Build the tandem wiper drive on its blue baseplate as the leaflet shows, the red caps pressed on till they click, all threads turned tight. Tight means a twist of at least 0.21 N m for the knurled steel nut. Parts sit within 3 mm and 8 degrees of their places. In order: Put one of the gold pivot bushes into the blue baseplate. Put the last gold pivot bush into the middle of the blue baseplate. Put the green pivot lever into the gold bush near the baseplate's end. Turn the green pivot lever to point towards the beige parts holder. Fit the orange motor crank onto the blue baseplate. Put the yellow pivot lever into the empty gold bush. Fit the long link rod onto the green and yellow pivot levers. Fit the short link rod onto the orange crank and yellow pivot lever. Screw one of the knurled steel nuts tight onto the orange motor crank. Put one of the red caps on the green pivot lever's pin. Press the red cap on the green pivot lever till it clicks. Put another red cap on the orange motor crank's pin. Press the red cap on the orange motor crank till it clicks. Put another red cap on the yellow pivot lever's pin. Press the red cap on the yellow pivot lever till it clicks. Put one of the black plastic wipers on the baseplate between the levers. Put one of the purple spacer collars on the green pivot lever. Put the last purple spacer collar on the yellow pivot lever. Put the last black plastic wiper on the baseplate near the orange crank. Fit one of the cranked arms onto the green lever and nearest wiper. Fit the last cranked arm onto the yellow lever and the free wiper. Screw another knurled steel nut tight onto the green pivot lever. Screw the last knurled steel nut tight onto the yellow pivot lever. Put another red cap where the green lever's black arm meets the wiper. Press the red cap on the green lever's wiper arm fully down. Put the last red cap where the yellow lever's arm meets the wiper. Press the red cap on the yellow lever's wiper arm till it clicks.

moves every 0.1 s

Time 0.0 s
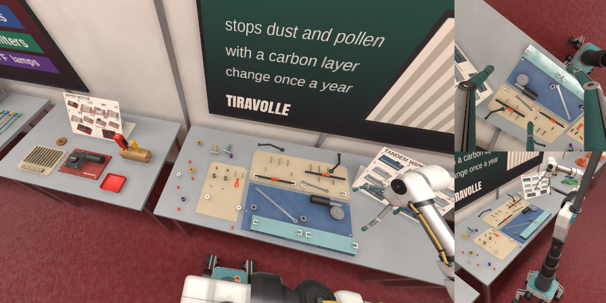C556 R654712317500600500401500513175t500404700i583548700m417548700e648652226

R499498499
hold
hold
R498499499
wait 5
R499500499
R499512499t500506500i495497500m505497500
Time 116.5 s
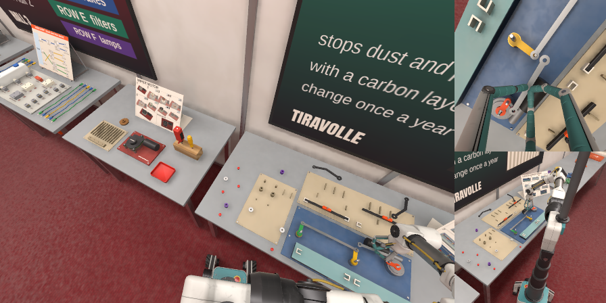C556 R687777289500600500538500592002t500488698i503504699m496504699e647641231

hold
hold
R499498499
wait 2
R497498495500500498500
R494499490500501497500
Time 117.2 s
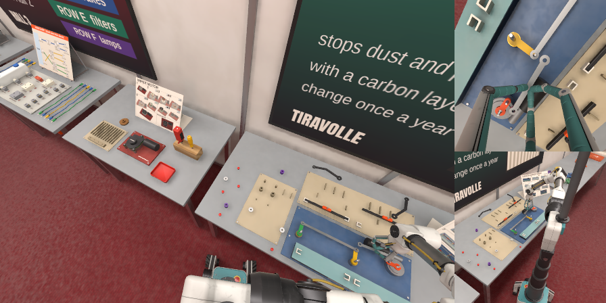C556 R687777289501600500538500592002t500488698i503504699m496504699e647641231

R492499486501501496500
R490499485501501496500
R492500487501501497500
R493502491500501498500
R496502496
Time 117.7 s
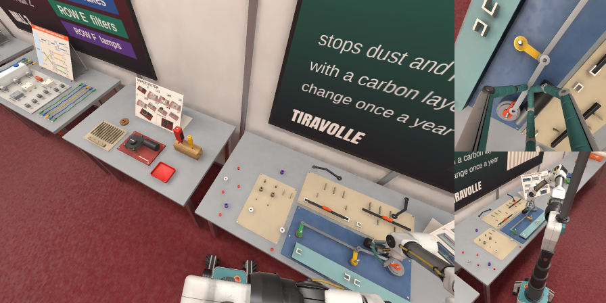C556 R684777284505600501540497592002t500488698i503504699m496504699e646635231

hold
hold
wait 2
R498501499
R498503499
R498505499
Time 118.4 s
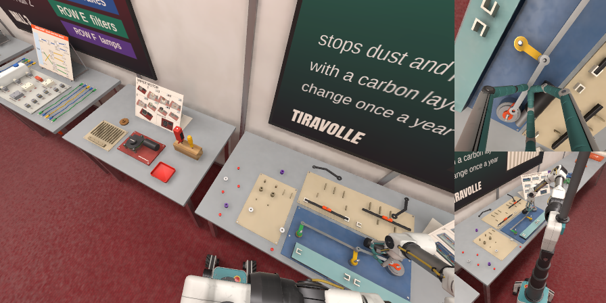C556 R684779284505600501540497592002t500488698i503504699m496504699e646635232

R499506499
R499506499
R499506499
R498504499
R498502499
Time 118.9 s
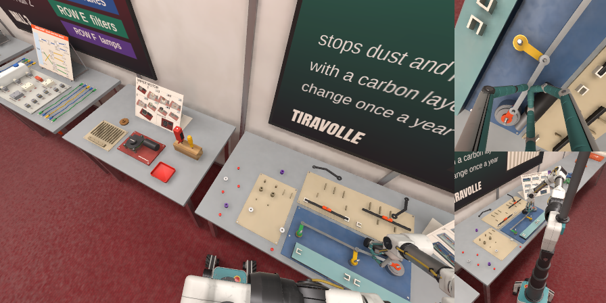C556 R684782284505600501540497592002t500488698i503504699m496504699e647638231

hold
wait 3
Rt500516494i480487489m521487489
Rt500504498i496496495m505496495
Rt500492501i512505500m488505500
Rt500488502i517508501m483508501
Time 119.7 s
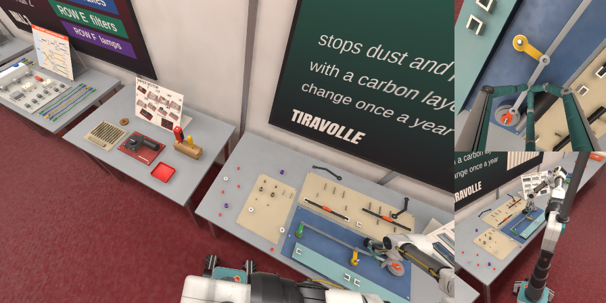C556 R684782284505600501540497592010t500486697i509505697m491505698e647638231

Rt500486503
hold
Rt500498500
Rt500501499
hold
Rt500501500
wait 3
R495487501t500498500i502501500m498501500
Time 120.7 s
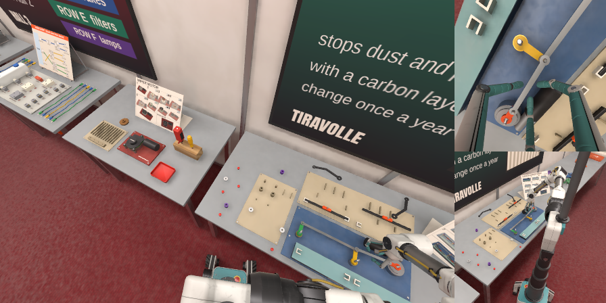C556 R684782284505600501540497592035t500476700i520512699m479512699e647638231

R489477505500499500500
R473474515500496500500
R455480525500493500500
R441488533500490500500
R435492537500489500500
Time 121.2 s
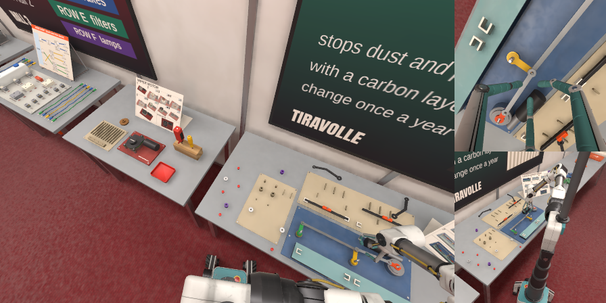C556 R672774291505600501534497594039t500474700i522513699m478513699e646632232

R432494539500489501500
R432495539500489501500
R432495540501489501500
R432495539501488501500
R432495539500488501500
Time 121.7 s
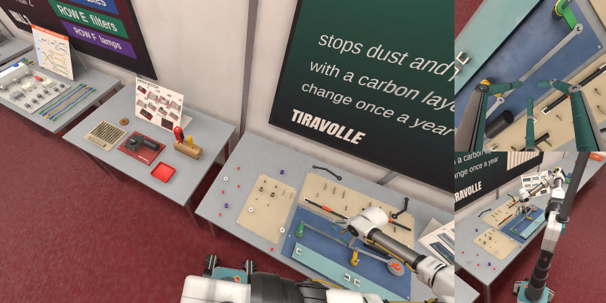C556 R644773308504600502518498598039t500474700i522513699m478513699e648645232

R432496539500489501500
R433496539500489500500
R433496540500489500500
R431497540500489500500
R431499541500489500500
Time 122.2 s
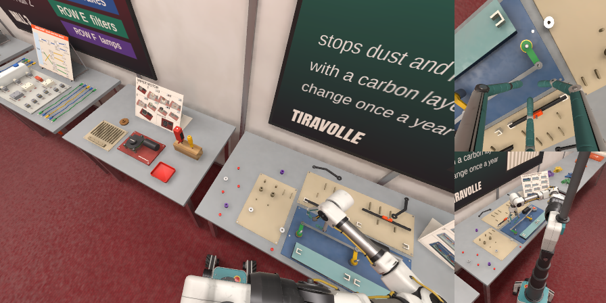C556 R616772324503600502501498600039t500474700i522513699m478513699e643689237

R431500540500489500500
R431501540500489500500
R431502539500489500500
R432503539500489500500
R432503539500489500500
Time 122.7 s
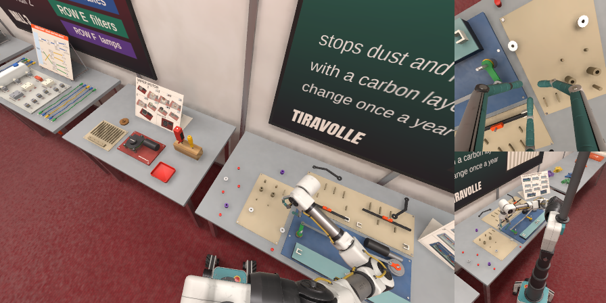C557 R588773341502600502485499599039t500474700i522513699m478513699e628712260

R432504539500488500500
R432505539500488501500
R432507539500489501500
R432508539500489501500
R432508539500489500500
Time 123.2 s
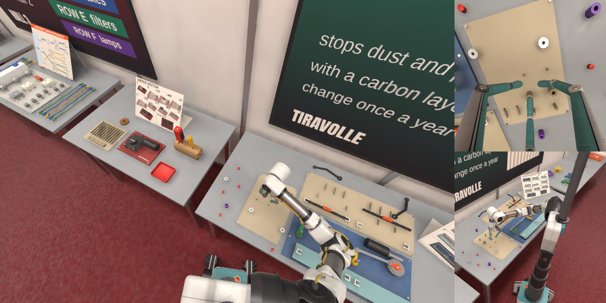C557 R560776358501600501469500595039t500474700i522513699m478513699e608721282

R433509539500489500500
R433509539501489500500
R433510539501489500500
R433510538501489501500
R433510538501489501500
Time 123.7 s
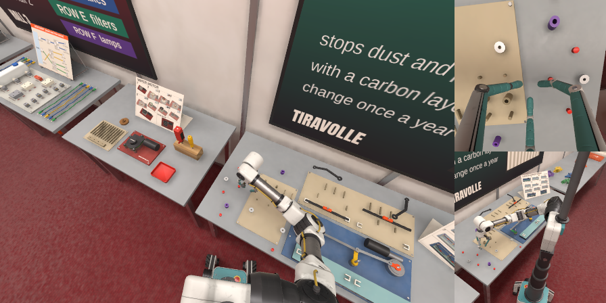C557 R532780374501600500454500589039t500474700i522513699m478513699e585720301

R433510538501489501500
R436509537501489500500
R441508534501490500500
R453506527501492500500
R466504518501495500500
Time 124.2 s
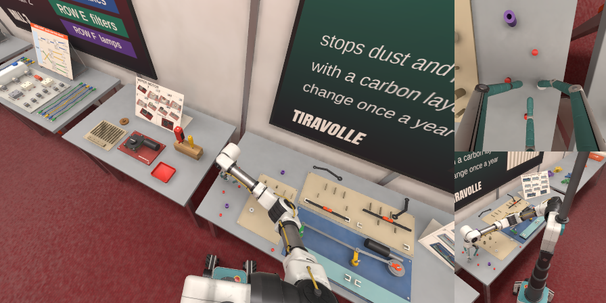C557 R507785389500600500441501581039t500474700i522513699m478513699e559712314

R482502510501497500500
R492500504
hold
hold
hold
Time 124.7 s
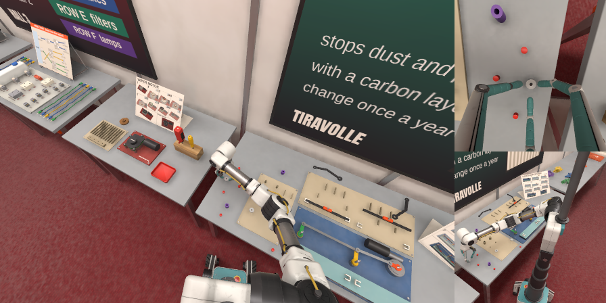C557 R503785392500600500439500579039t500474700i522513699m478513699e554710316

hold
hold
R497505498
R496511497500500501500
R496516497
R498516498
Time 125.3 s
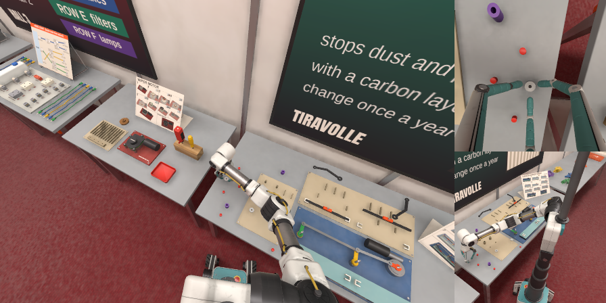C557 R502788392500600500439500579039t500474700i522513699m478513699e554711315

R499515499
R499512499
R499508499
hold
hold
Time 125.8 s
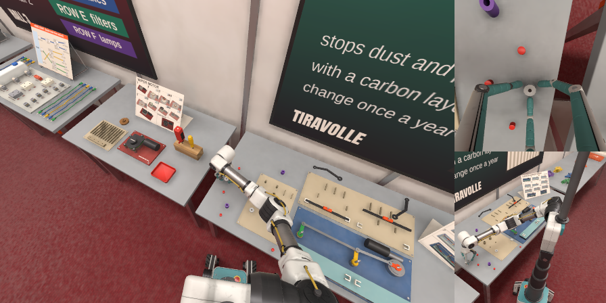C557 R502793392499600500439499579039t500474700i522513699m478513699e552712314

hold
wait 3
R500499498
hold
hold
hold
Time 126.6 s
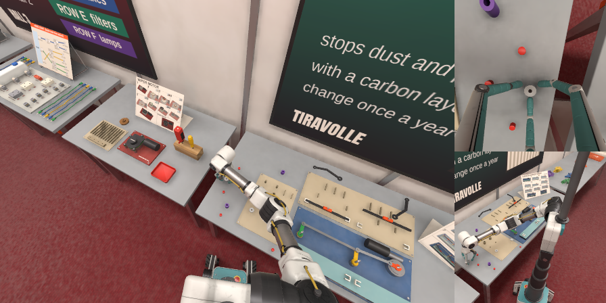C557 R502794392499600500439499579039t500474700i522513699m478513699e552712314

R499499499
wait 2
Rt500505500i496498500m504498500
hold
Rt500505500m504498500
Rt500505500i496498500m504498500
Rt500505500m504498500
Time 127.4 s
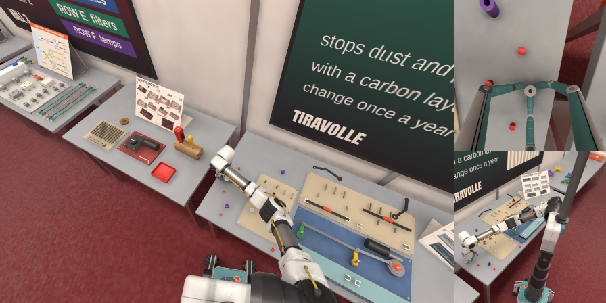C557 R502794392499600500439499579027t500481700i517510699m483510700e552712314

Rt500505500i496498500m504498500
Rt500501500i496498500m501500500
Rt500503499i497498499m504497499
Rt500508497i492495497m510494496
Rt500510496i490494496m512492495
Rt500509497m512493496
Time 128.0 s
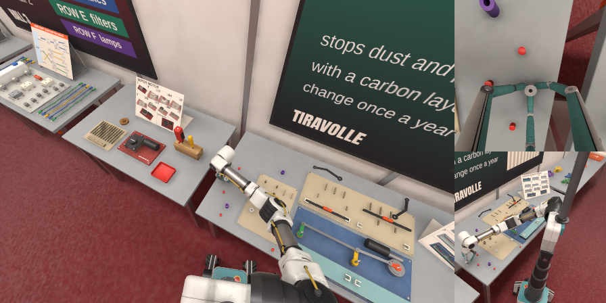C557 R502794391499600500439499579023t500484699i515509699m484509699e552712314

Ri490494496m511493496
hold
hold
R504488496e509497503
R511478492500499500500
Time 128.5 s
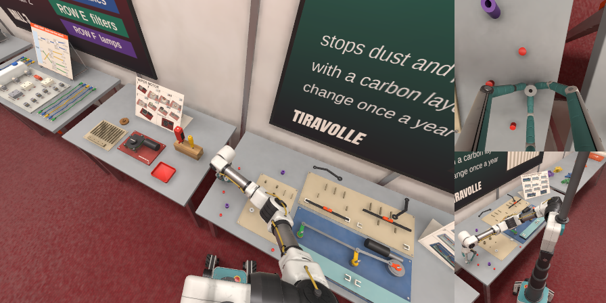C557 R503792391499600500439500579022t500484699i515509699m484510699e553712314

R529474482500496500500
R547478471500493500500
R562483462499492500500i489493496m511492496
R568485459499491500500t500510497i487492495m513491495
R569485458499491499500t500511497i486491495m515490495e573506468
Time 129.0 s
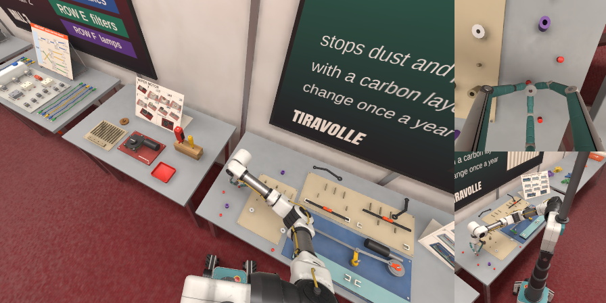C557 R524784378499600501432499573022t500484699i515509699m484509699e578718306

R568486458499491499500t500512496i485491494m515490494e571500466
R568486458499491499500
R568486458499491500500
R568486458499491500500
R568486458499491500500
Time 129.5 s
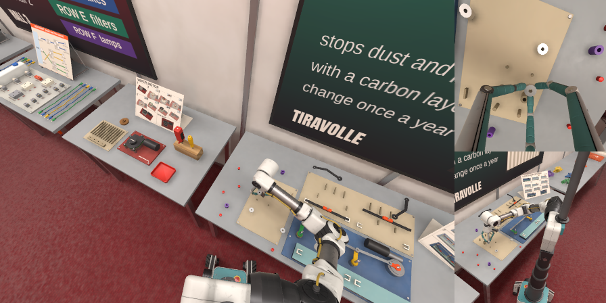C557 R553779361499600501423499563022t500484699i515509699m485509699e606716290

R568486458499490499500
R568488458499490499500t500510497i488492495m513492495
R568488458499491500500t500508498i491493497m511493496
R568489458499491500500
R568490458499491500500
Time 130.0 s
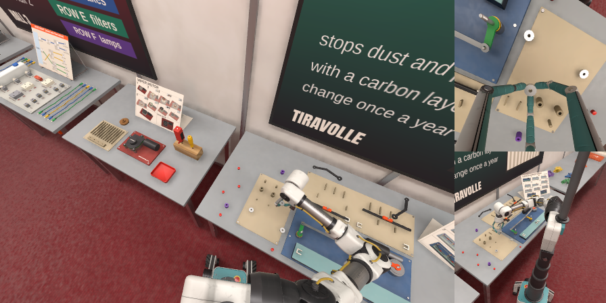C557 R582774344499600501415499552022t500483699i516509699m485509699e629706269

R568491458500491500500m510493496
R569492458500491500500
R569492458499491499500
R569493458499491499500
R568494458499491500500
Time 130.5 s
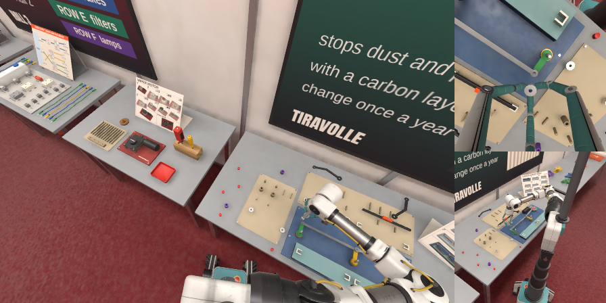C557 R611772327500600500408500540022t500483699i516509699m485509699e645684246

R569495458500490500500
R569496458500490500500
R569497458500491500500
R569498458500491500500
R569499458500491499500
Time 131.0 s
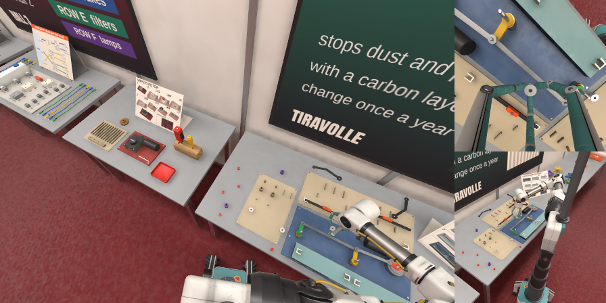C556 R640771310499600500404499527022t500483699i516509699m485509699e649656230

R570499458500491499500
R569500458500491499500
R569500458500491500500
R569501457500491500500e497485492
R569501457500491500500e498494492
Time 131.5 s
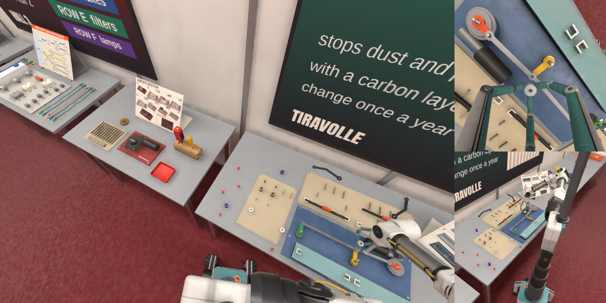C556 R670772292499600500401499514022t500483699i516509699m485509699e647641225

R569501458500490499500
R568501458500490499500t500508498i489494496
R566501459500491499500
R561501462500492499500
R549500470500493499500
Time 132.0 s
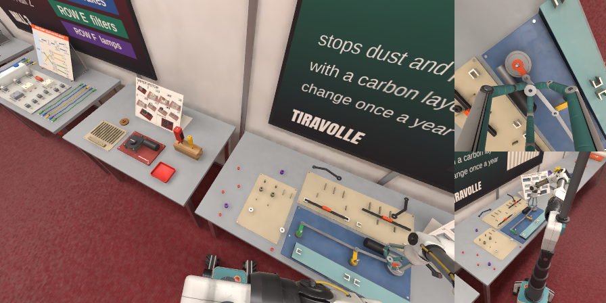C556 R698774276499600500400499501022t500483699i515509699m484509699e647642224

R534500478
R519499487500497499500
hold
hold
hold
hold
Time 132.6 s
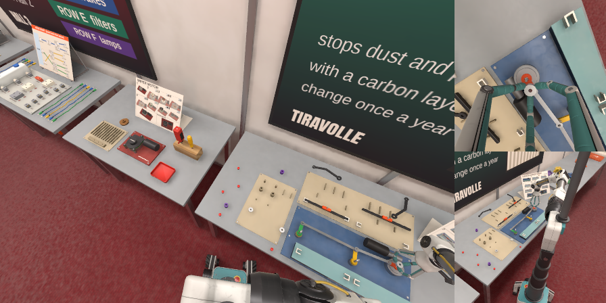C556 R705774272500600500400500498022t500483699i515509699m484509699e647645224

hold
hold
R498497500
hold
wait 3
R500500499
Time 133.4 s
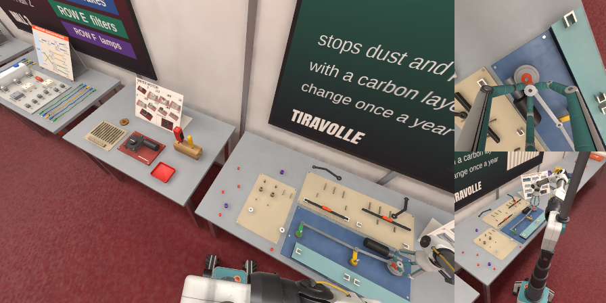C556 R705774272500600500400500498022t500483699i515509699m484509699e647644224

R501501498
R503502497
R504502497
R504503497
R504503497
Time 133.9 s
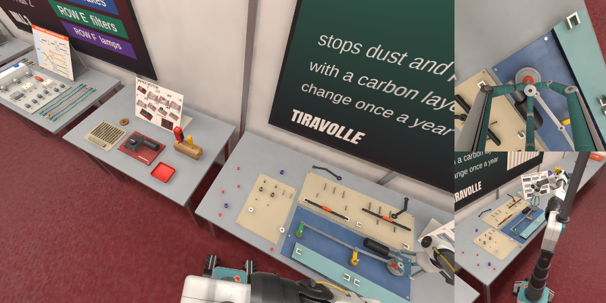C556 R707776271500600500400500498022t500483699i515509699m484509699e647646225

R504502496i491493497m509493497
R503502497
R502503497
R500505499
R499506499
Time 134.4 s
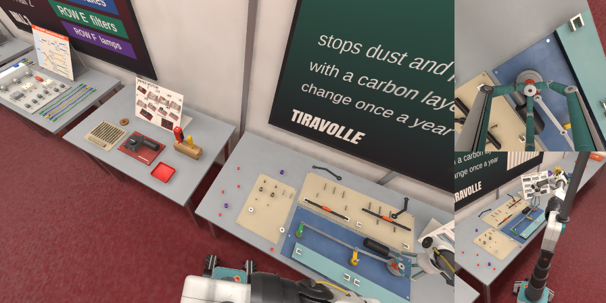C556 R709778270500600500400500498023t500483699i515508699m484509699e648649226

R499506499
R499505499
R498498499t500510497i488493496m512492496
hold
hold
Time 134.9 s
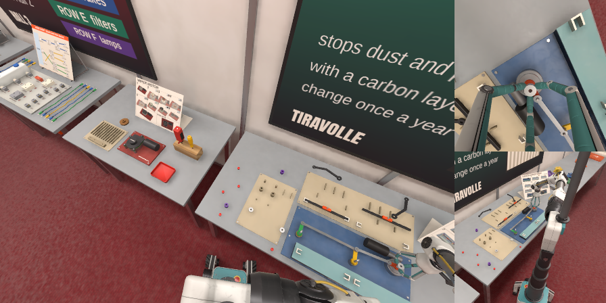C556 R709778270500600500400500498022t500483699i515509699m484509699e648649226

R499498499i489492496
hold
hold
R500498499t500508497i490493496m510493496
hold
R500498499
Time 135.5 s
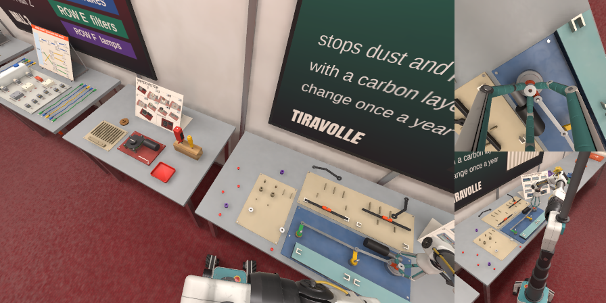C556 R709778270500600500400500498022t500483699i515508699m484509699e648649226

R499499499t500509498
R499501499
R499503499
R498504499
R498505499t500510497i489492496m512492496
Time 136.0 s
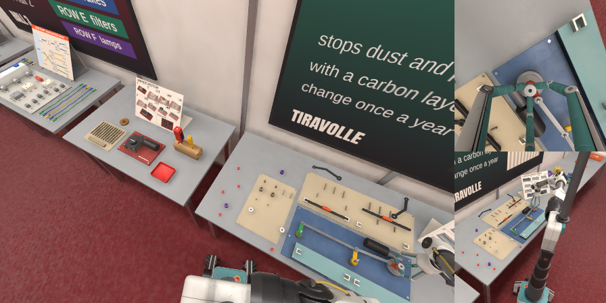C556 R710779270500600500400500498022t500483699i515508699m484509699e648650226

R499504499t500509498i491493497m510493497
R499503499
R499502499
Rm511493496
R499500499t500509497i489492496m513492496
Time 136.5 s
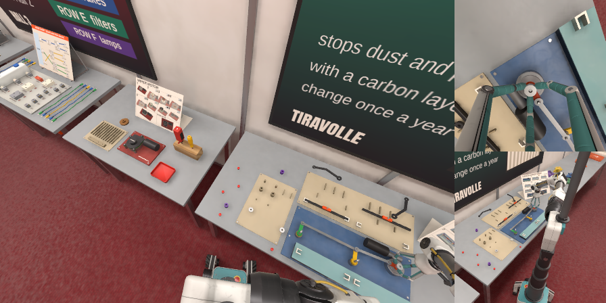C556 R710781270500600500400500498022t500483699i515509699m484509699e648652227

Rt500511496i487491495m514491495
R498499499t500512496i486490494m516490494
hold
hold
R499498499
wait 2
R499499499500523500500t500510497i488491496m513491495
R499499499500546500500t500507498i491493497m511493496
R498499499500564500500
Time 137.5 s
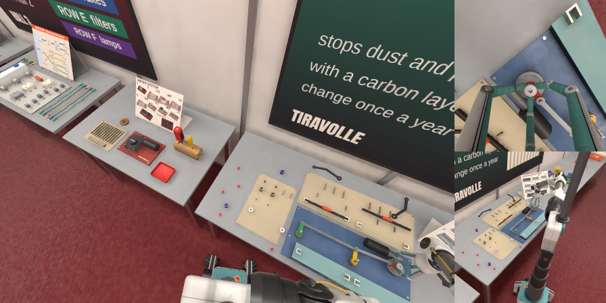C556 R710781270500600500402500519022t500484699i516508699m484509699e648652227

R498499499500569500500t500509498i488492496m512492496
R498499499500571500500t500510497i486492495m513490495
R498499499500572500500t500508497i489494496m509492496
R498499499500572500500t500509497i487493496m511491496
R498499499500572500500t500510497i486492495m513491495
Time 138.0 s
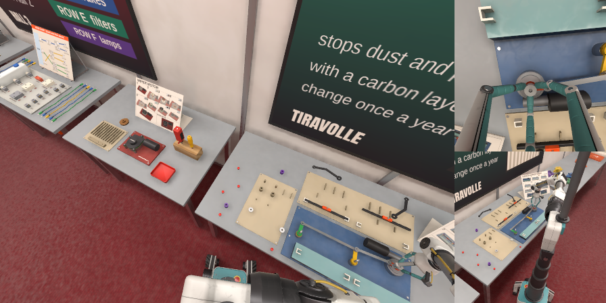C556 R710781270500600500465500594022t500483699i516508699m485509699e648651227

R498499499500571500500t500509497i488493495m511492496
R498499500500571500500t500511497i486493495m513491495
R498499500500572500500t500509498i487494496m511492496
R498498500500572500500t500508498i489495497m509493497
R498499500500572500500t500510497i488494496m511492496
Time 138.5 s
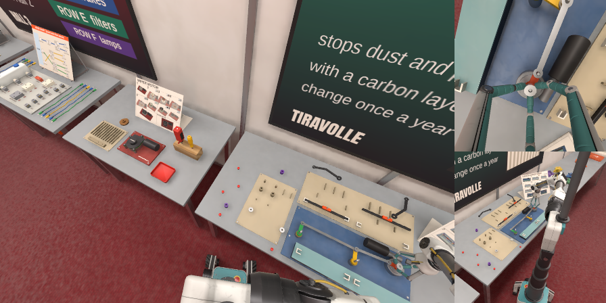C556 R710781270500600500563500578022t500483699i515508699m485509699e648651228

R498499500500571500500t500509497m510492496
R498499500500571499500i489495497m510493497
R499499500500572499500t500510497i488494496m511492496
R499499500500572500500t500511497i486493495m513491495
R499499500500572500500t500512496i485492494m515490494
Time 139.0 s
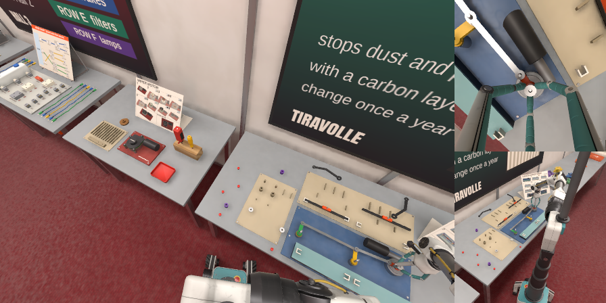C556 R710781270500600500599500485022t500483699i515508699m484509699e648651228

R499499500500571500500
R499498500500571499500
R500498500500571499500
R500498499500572499500
R500499499500572500500
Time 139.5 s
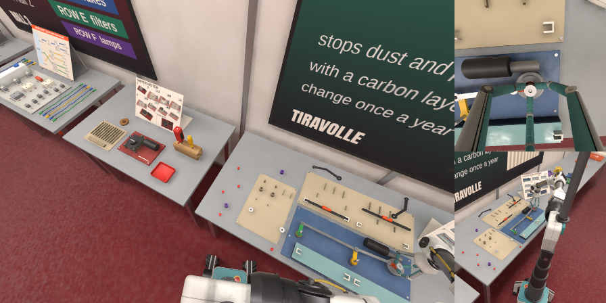C556 R710781270500600500537500407022t500484699i515509698m484508699e648651228

R500498499500568500500
R499499499500548500500
R499498499500526499500
hold
hold
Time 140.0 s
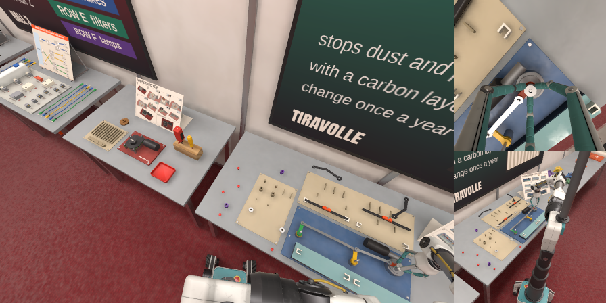C556 R710781270500600500475500403022t500484699i515509698m484508699e648651229

hold
R499498499500500500500
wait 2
Rt500506499i493495498m508496498
Rt500499500i500500501m500500501
R499499499i501501500m499500500
Rt500499500i501501500m499500500
Rt500498500i502501499m499501499
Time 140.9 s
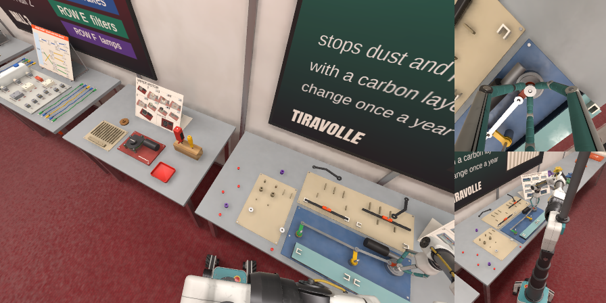C556 R710781270500600500474500403026t500482699i516510699m482510700e648651229

Rt500497500i503501500m498501500
Ri502501500m498501500
Rm499501500
Rt500498500i501501500
hold
R498497499500487500500i502501501
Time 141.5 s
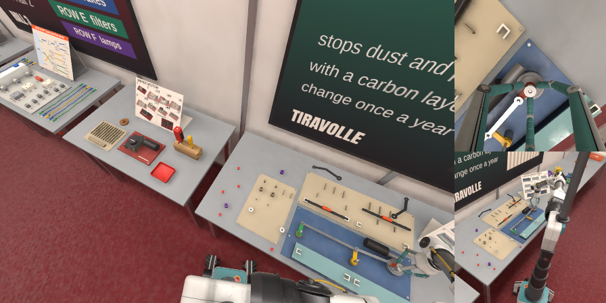C556 R710781270500600500474500403032t500477699i519511699m480511700e648651229

R498496499500465500500
R498496499500444500500
R498497500500432500500
R498498500500428500500
R498498499501426500500
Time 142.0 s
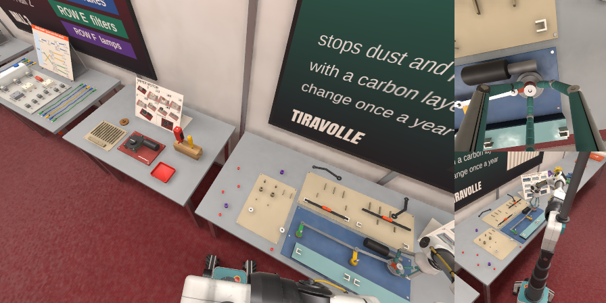C556 R709781270500600499546499411034t500477699i520512700m480511700e648651228

R498498499501426500500
R499498499501426500500
R499498499500427500500
R499498499500427500500
R498498499500427500500
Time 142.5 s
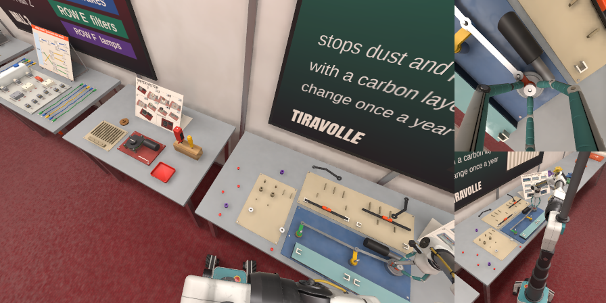C556 R710781270500600500600500498034t500477699i520512700m480511700e648651228

R498498499500426500500
R498498500500426500500
R498498499500426500500
R498499499500426500500
R498498499500427500500
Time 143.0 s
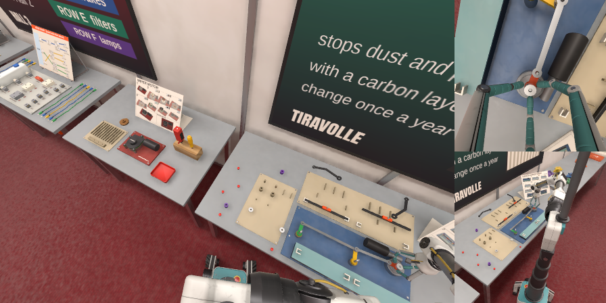C556 R709781270500600500550500587034t500477699i520512700m480511700e648651228

R499498500500427500500
R499498500500427500500
R499499499500426500500
R498498499500426500500
R498498499500426500500
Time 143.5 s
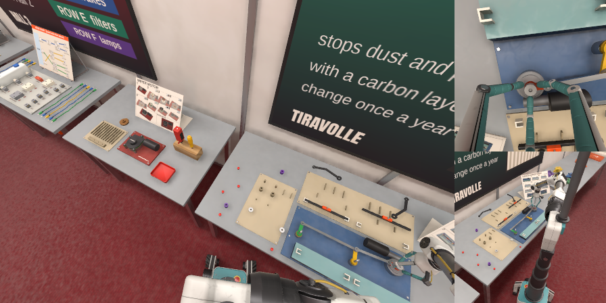C556 R709781270500600500448500585034t500477699i520512700m480511700e648651227

R498498499500426500500
R499498499500427500500
R498498500500427500500
R498498500500427500500
R498498499500426500500
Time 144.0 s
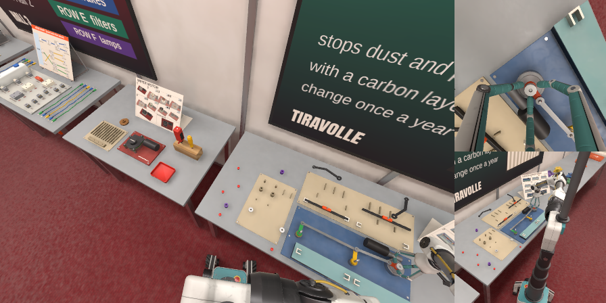C556 R709781270500600500400500495034t500477699i520512700m480511700e648651227

R498498499500439500500
R499498499500462500500
hold
hold
hold
